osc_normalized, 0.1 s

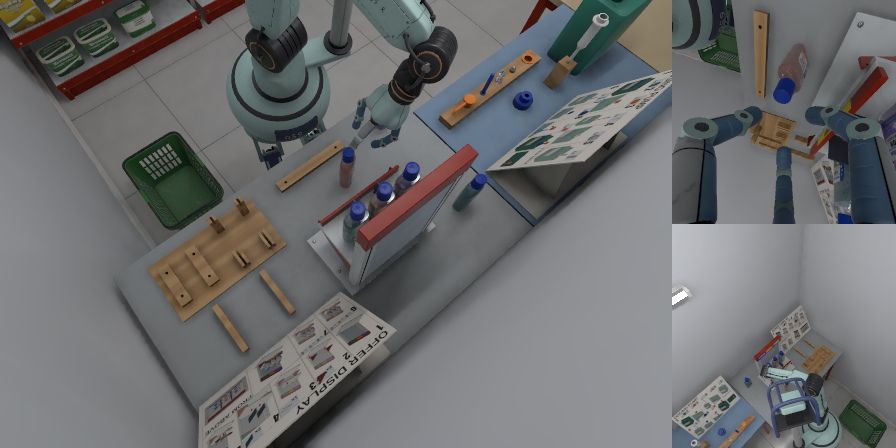R 307 77 226, -10 -42 -90, 99 -7 -8, 52, tips 0 -34 147, 29 17 147, -30 17 147. Base. Camera 726 -189 975, -31 15 -94, 41 91 1

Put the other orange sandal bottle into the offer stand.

[-0.011, -0.007, -0.041, -0.038, -0.024, -0.097, 0.27, 0.000, 0.000, 0.000, 0.000, 0.000, 0.000, 0.000, 0.000, 0.000, 0.000, 0.000, 0.000]
